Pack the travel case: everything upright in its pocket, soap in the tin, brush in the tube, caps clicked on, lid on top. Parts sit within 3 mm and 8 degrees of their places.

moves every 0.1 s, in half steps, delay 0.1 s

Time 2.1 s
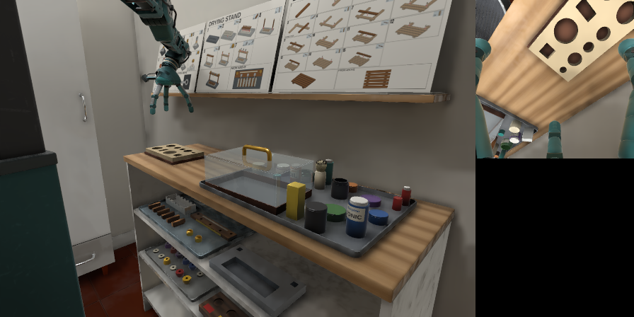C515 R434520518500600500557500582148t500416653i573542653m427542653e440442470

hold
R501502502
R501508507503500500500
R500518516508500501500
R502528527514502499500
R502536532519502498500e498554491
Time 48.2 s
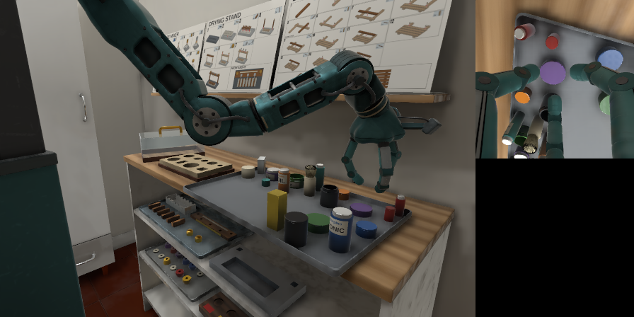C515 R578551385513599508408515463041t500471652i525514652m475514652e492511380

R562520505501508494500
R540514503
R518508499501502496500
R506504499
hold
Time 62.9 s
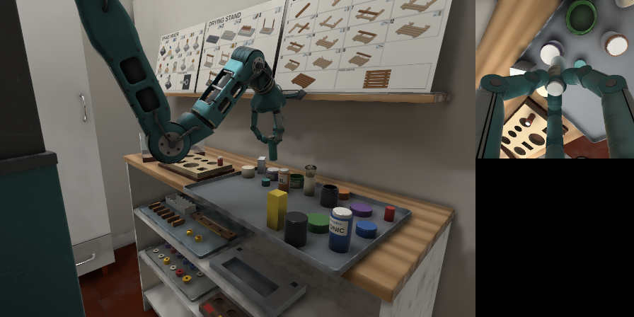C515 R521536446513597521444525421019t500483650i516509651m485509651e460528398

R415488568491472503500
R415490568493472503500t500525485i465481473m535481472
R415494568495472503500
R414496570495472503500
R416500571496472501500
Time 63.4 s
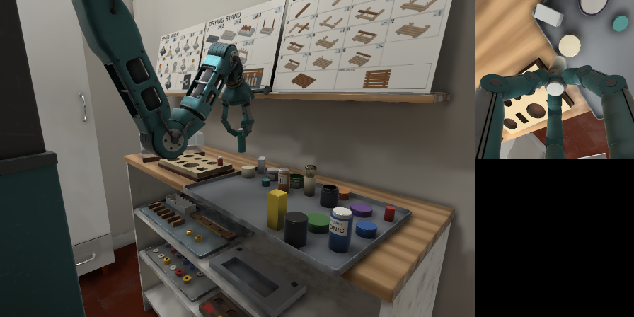C515 R498533463507598517465518408019t500483650i516509651m485509651e456528407

R418506571498470502500
R420516571498470502500
R423524570498470502500
R430538563500470502500
R440548550500472502500
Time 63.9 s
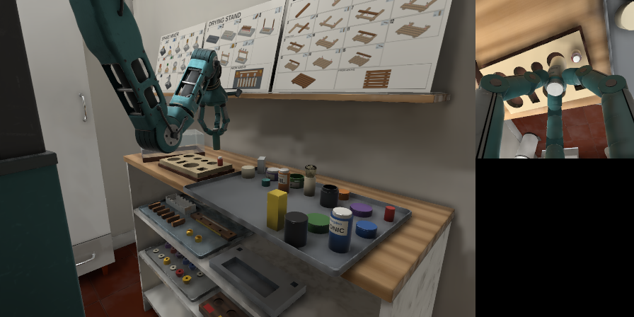C515 R477537482502599515490515402019t500483650i516509651m485509651e450527413

R457546535500480500500
R474536522500486500500i465481473m535481472
R488520510i465481473m535481472
Ri465481473m535481472
R500500500502500500500i465481473m535481472
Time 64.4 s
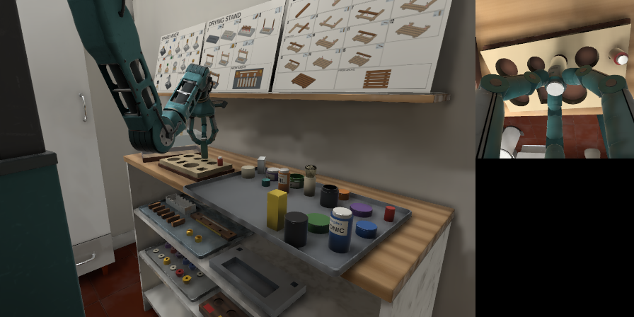C515 R469546489500599514504514401019t500483650i516509651m485509651e447528413

Ri465481473m535481472
Ri465481473m535481472
R500502500496496501500i465481473m535481472
R500504500492494501500i465481473m535482472
R500512500i465482473m535482472
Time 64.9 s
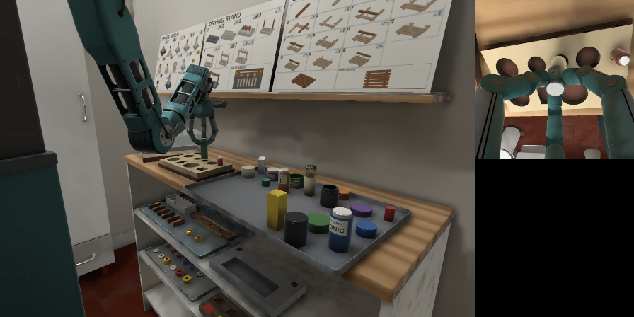C515 R469546489499599513505513401019t500483650i516509651m485509651e448527414

R500522500496498499500i465482473m535482472
R498524500i465482473m535482472
R500518500i464482473m536482472
R500516500i464482473m536482472
R500516500i464482473m536482472
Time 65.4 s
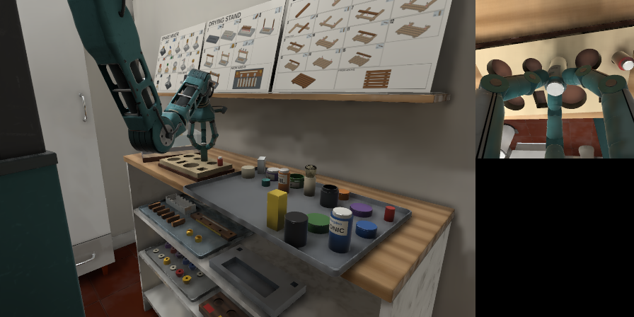C515 R469551489499599510507510401019t500483650i516509651m485509651e447528412

R500512500i464482473m536482472
Ri464482473m536482472
Ri464482473m536482472
Ri464482473m536482472
Rt500519490i472486482m528486481
Rt500507497i489495495m511495495
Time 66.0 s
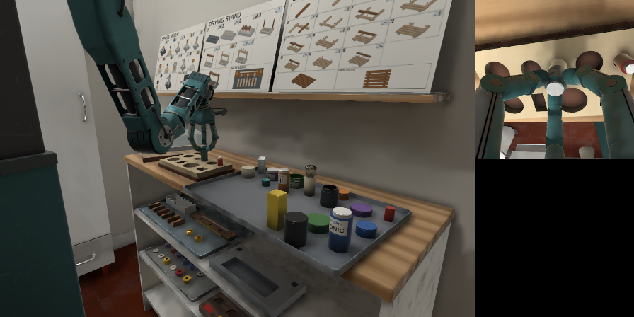C515 R469552489499599511507511401020t500483651i517510652m484509652e447528412

Rt500499500i500500501m500500501
Rt500499500i501500500m499500500
Rt500499500i501501500m499501500
Rt500498499i501501499m499501499
Rt500494500i505503500m494503500
Rt500485501i511507500m488507500
Rt500482501i515509500m484509500
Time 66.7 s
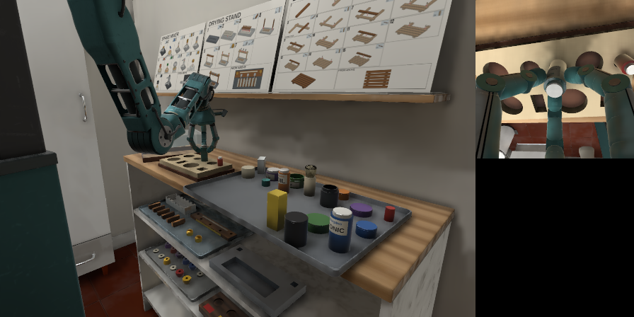C515 R469553489499599510507510401030t500477651i521512652m480512652e447528412

Rt500481501i516509500m483510500
Rt500482501i516509501m484509501
Rt500483501i515509501m485509501
Rt500489500i511506500m490506500
hold
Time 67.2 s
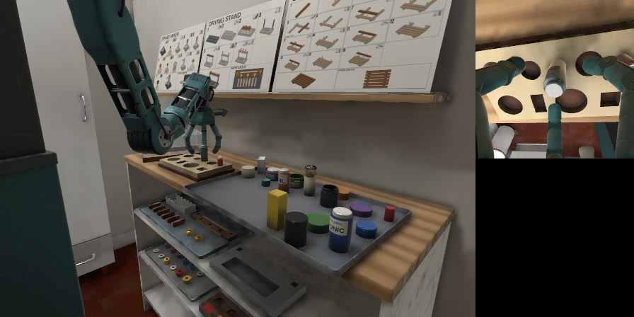C515 R469553489499599510507510401085t500448653i543525653m456525653e447528412

hold
hold
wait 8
R500498500
R500494500
R502490498
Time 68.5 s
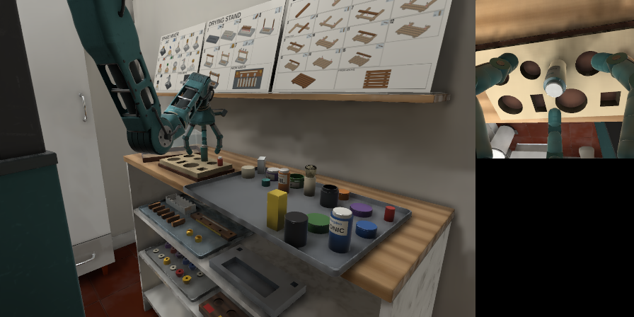C515 R469553489499599510507510401093t500445652i547527652m453527652e447528412

R515490486500502500500
R531494473500504500500
R553496454500506500500
R569496441498508500500
R583496435498508500500
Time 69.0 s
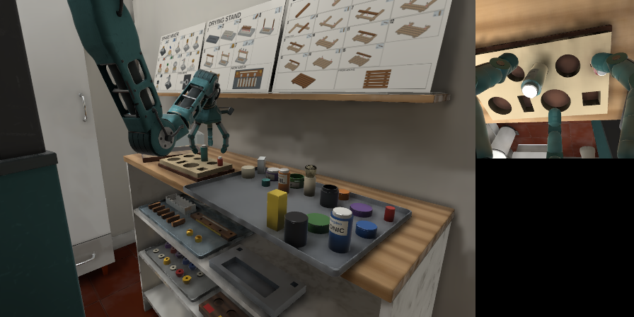C515 R479551480500599510503510401093t500445652i547527652m453527652e449529408

R589498434498508498500
R592498437498510498500
R592498439498510500500
R593498445498508500500
R590500449498508498500
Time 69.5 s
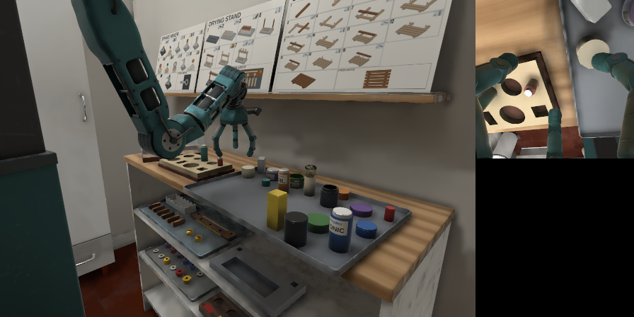C515 R502550464501600509495509401093t500445652i547527652m453527652e458528404

R589502455498508498500
R587506458496506497500
R579520465494504497500
R572532470494502497500
R552536481494500497500
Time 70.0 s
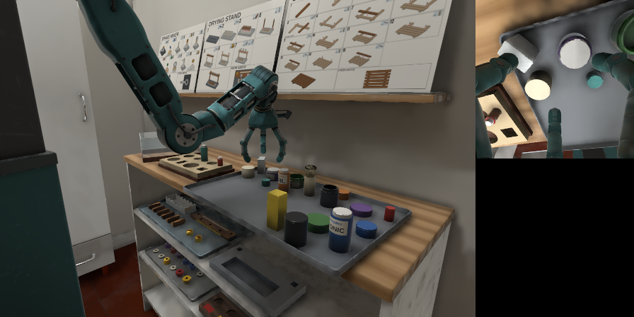C515 R524554454503600506491507401093t500445652i547527652m453527652e468524403

R532532489494500497500
R515522497
R504508499
hold
hold
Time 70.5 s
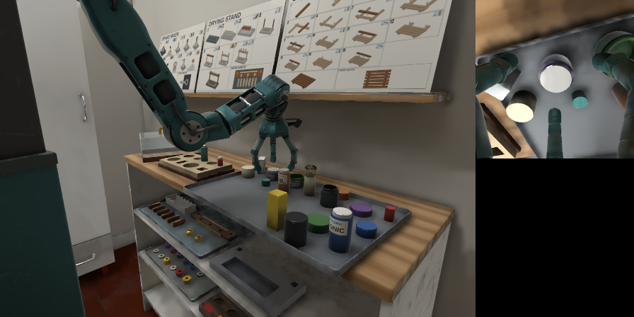C515 R529559452504600504491504401093t500445652i547527652m453527652e470524403

R498508498497500504500t500503500i497498500m502499500
R498516498495500507500t500509500i492496500m507496500
R498520498493500507500t500512500i489494500m510494500
R500518500t500512500i490494500m510494500
R500514500498500502500t500512500i490494500m510494500
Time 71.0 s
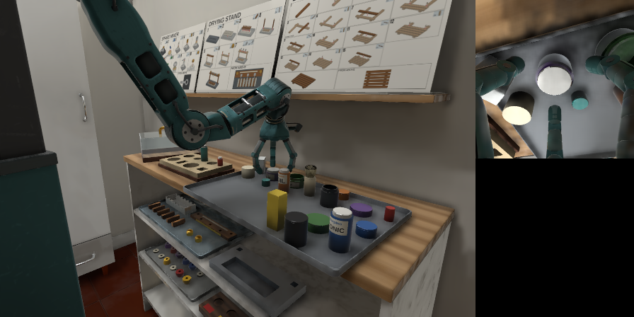C515 R528562452500600500491500400072t500457652i538522652m461522652e471523404

R500510500t500512500i490494500m510494500
Rt500512500i490494500m510494500
Rt500504500
Rt500508498i490494497m510494497
Rt500518492i477487489m523487489
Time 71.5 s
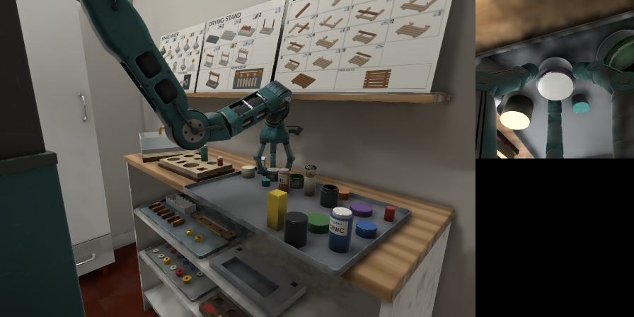C515 R528564452499600500491500400045t500470652i527515652m473516652e471523404

Rt500529486i466480479m534480479
R498498500t500529486i465480478m535480478
R487484494
R473466489
R449446487502496500500i467481479m534481479
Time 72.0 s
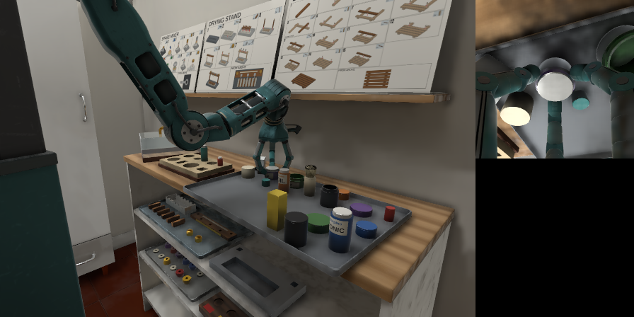C515 R526560451500600500491500400041t500472651i525514651m475515651e469524403

R429436489502494500500t500527487i467481480
R413438499500492500500
R405448510500492500500i468482480m533481480
R398458523500490502500
R395464532500490502500
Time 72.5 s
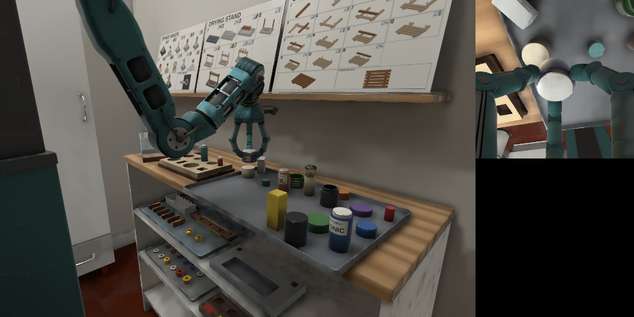C515 R504546451501600501498501400041t500472651i525514651m475515651e460528402

R393470540498488502500
R393474544498488502500
R394476548500486502500
R396482551500486502500
R395488555500486502500
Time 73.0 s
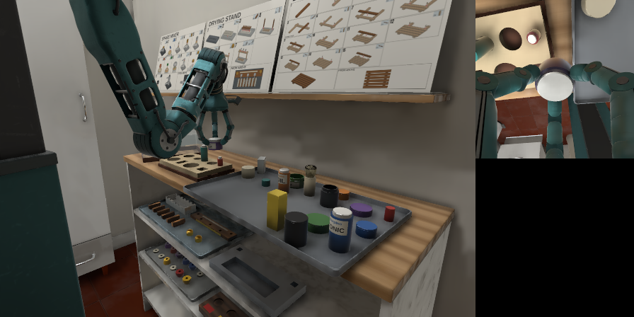C515 R476540463500600500509500400041t500472651i525514651m475515651e451529407

R398494559500488502500
R401504564500486502500
R405516566500486500500
R412530570502484500500
R420542573502486502500
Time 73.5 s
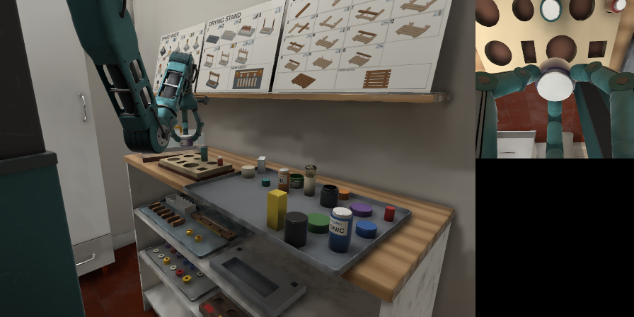C515 R451542479500600499521499402041t500472651i525514651m475515651e442528414

R434554574502486502500
R449558568502486500500
R468552553502490500500
R481538539502494500500
R493520519
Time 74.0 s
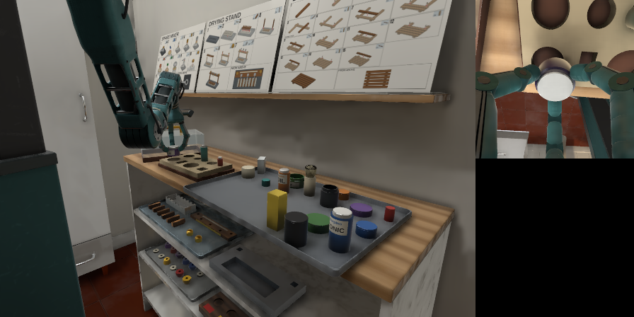C515 R439555495500600499531499405041t500472651i525514651m475515651e438526420

R499506506
hold
hold
hold
hold
hold
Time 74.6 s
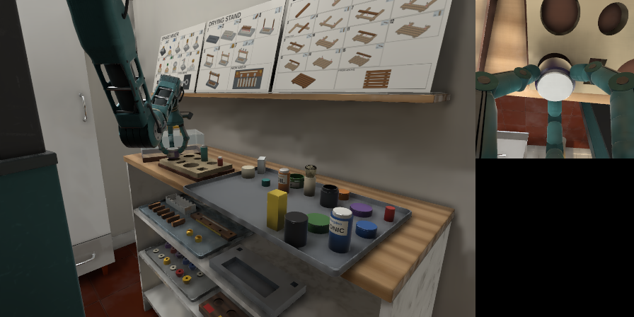C515 R439556496500600500531500405041t500472651i525514651m475515651e438526420

R502500500
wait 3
R500500502
R498504502
R498512502t500526488i468483481
R500518500
R500520500
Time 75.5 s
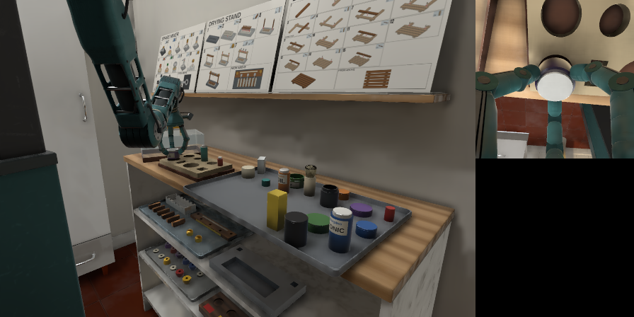C515 R439557496500600500531500405041t500472651i525514651m475515651e438526419

R500516500
R500516500
R500514500
R500508500
R500502500
